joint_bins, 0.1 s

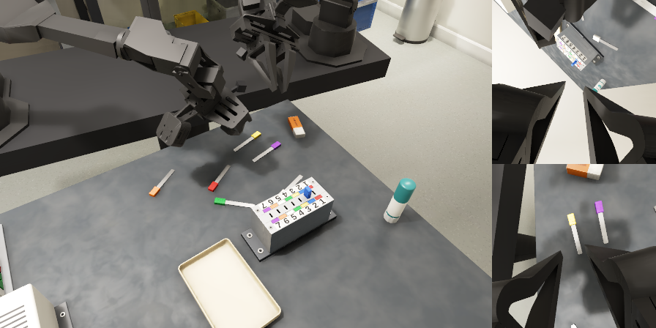R joints 52 46 50 21 73 116, 370 44 61, -15 37 -92, 93 37 0, 30. L joints 61 8 106 -71 48 134, 417 118 174, 86 -11 -49, -20 83 -53, 24. Camera 878 -126 534, -63 25 -74, 37 93 -1

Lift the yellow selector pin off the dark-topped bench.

129 133 125 129 127 128 115 132 120 134 127 127 137 94
